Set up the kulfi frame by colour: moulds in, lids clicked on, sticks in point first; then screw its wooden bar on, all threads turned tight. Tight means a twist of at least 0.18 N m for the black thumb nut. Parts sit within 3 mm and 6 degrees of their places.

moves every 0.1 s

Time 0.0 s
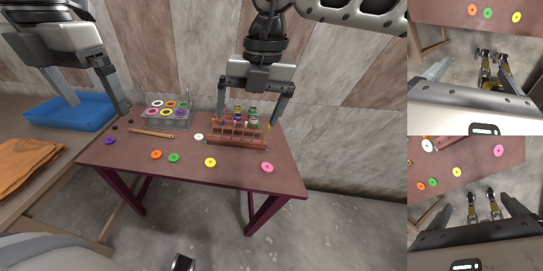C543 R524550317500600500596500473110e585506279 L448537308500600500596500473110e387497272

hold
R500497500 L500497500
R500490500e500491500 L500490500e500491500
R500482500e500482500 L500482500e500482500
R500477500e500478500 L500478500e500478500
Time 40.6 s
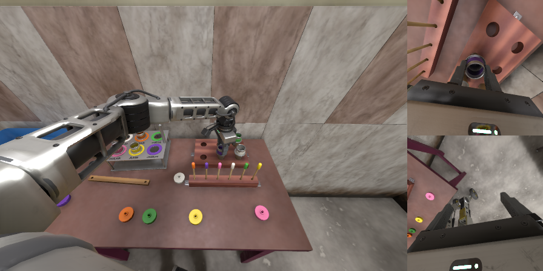C543 R612576257500600500581500441110e622535187 L519617350500600500470500595040e455548320

hold
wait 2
L500489500
L498476500
L491466499
L482462497
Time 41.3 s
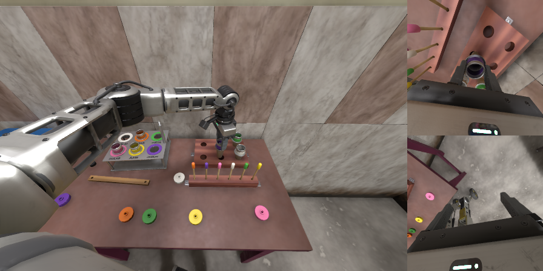C543 R612577257500600500581500441110e622535187 L517608350500600500470500596040e452543321

L468469496
L457481495
L452488495e452490495
L451491495
L450492495
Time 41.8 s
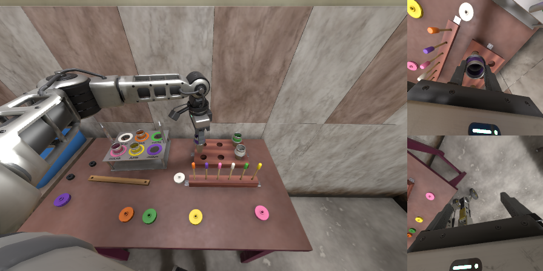C543 R612577257500600500581500441110e622535187 L492596347501600501470500595040e428537319

L450492495
L450493497
L450495500
L451496504
L451498506
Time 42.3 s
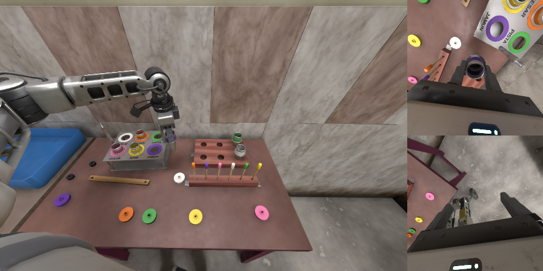C543 R612577257500600500581500441110e622535187 L464593347501600500470500595040e405535309

L451501509
L454503511
L463503511
L474502509
L487501505
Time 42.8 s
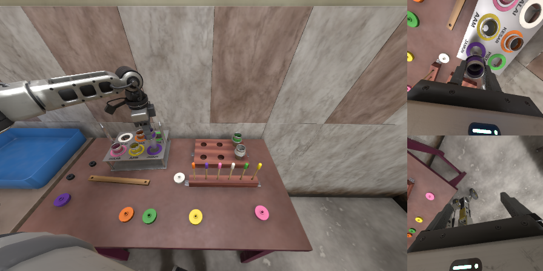C543 R612577257500600500581500441110e622535187 L444594351501600500470500595040e394535300

L496500501
hold
hold
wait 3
L500509500e501500501
L500519500e502502502
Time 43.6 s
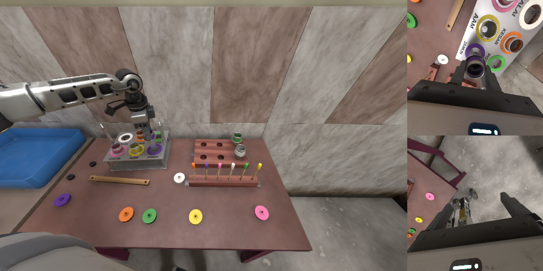C543 R612577257500600500581500441110e622535187 L444596351500600500470500595040e394535299

L500529500e502505502
L500533500e503510502
L500530500e503510502
L500525500
L500518500
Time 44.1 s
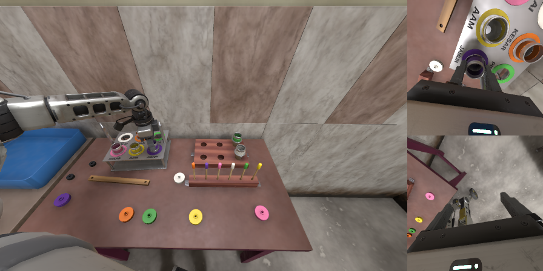C543 R612577257500600500581500441110e622535187 L443612351500600500470500595040e395539300

L500511500
L500506500
hold
hold
L500502500500500500512
hold
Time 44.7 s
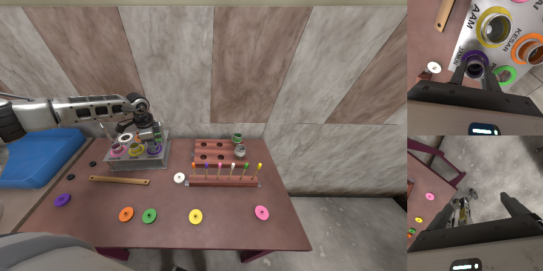C543 R612577257500600500581500441110e622535187 L444614352500600500470500596040e396540301

hold
hold
L500497500
L500487500
L501476499
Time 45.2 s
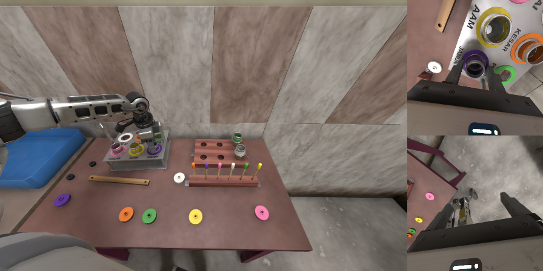C543 R612577257500600500581500441110e622535187 L444612352500600500470500595052e396540300

L508467494500499500500
L517464488501498499500
L530478482501497498500
L542496480501496496500
L549504485501496495500
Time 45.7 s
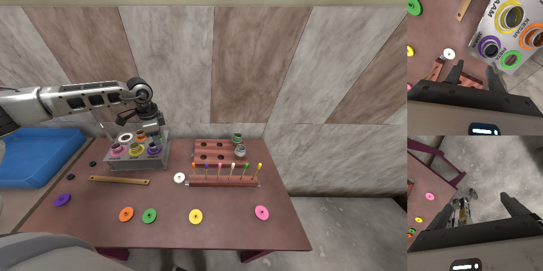C543 R612577257500600500581500441110e622535187 L457600344504600502466499594052e396537302

L552505492501495495500e524501520
L553505498502495495500e530503522
L553504503502495495500e533507521
L553505506502495495500e536508520
L552505509502495495503e537506518
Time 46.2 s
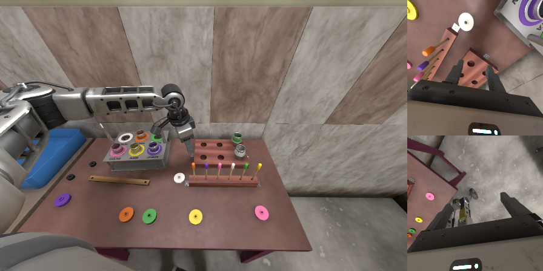C543 R612577257500600500581500441110e622536187 L483602344511599506458500591052e413540313

L552504511503494494500
L551504512503494494500
L551504515503495495500
L550504519503495495500
L548504522503495495500
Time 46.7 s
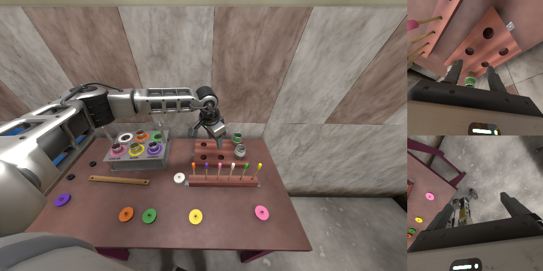C543 R612577257500600500581500441110e622535187 L514605352521597513448500585055e436544320

L546504526503495495500
L543504529503495496500
L540503530503495496500
L532502527503496497500
L522502521503498498500
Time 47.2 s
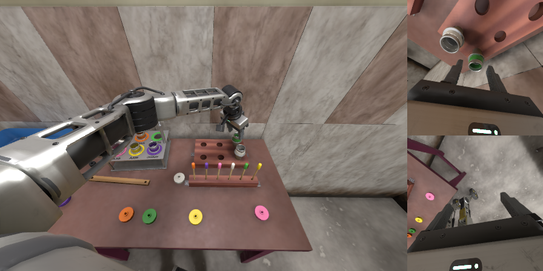C543 R612577257500600500581500441110e622535187 L537607367526595519440500580055e462546319

L511501512502499498500
hold
hold
L499500501
hold
hold
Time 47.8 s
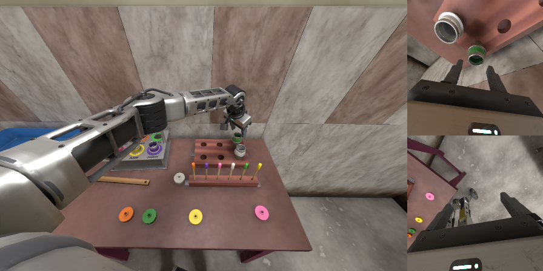C543 R612577257500600500581500441110e622535187 L540607370527594521439500580055e466547318

hold
L499510501
L499519501
L500522501
L500519500
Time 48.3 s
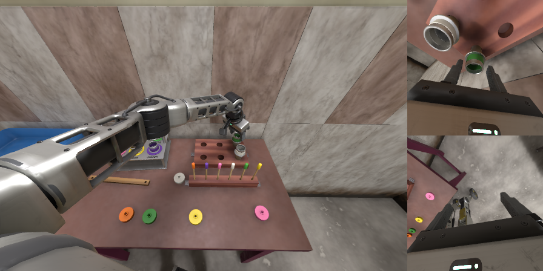C543 R612577257500600500581500441110e622535187 L540615370527594521439500580055e467550317

L500511499
L500504500
hold
L500500500500500500474
hold
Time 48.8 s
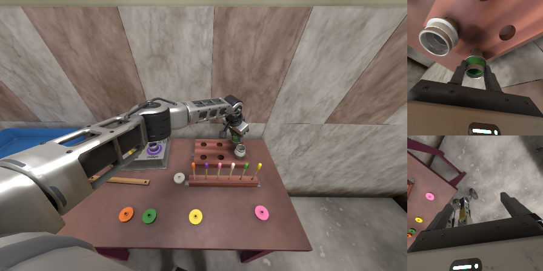C543 R612577257500600500581500441110e622535187 L540617370527594521439500580040e468551316

hold
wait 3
L500487500
L500473500
L500460500
L499451500
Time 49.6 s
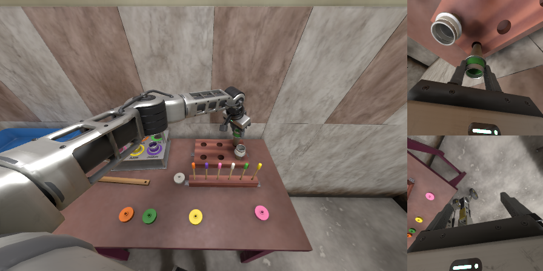C543 R612577257500600500581500441110e622535187 L540606370527594521439500580039e466546318

L491448501
L482452501500501500500
L468463503500503500500
L457474504499504500500
L450487505499504500500
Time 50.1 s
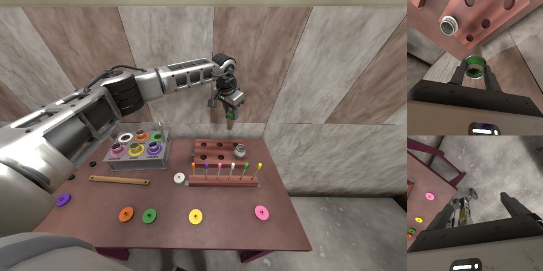C543 R612577257500600500581500441110e622535187 L526583371528594520442500582039e450536321

L448495506500504500500
L447499506500504501500
L447500506500504501500
L447500505499504500500
L447499505499504500500
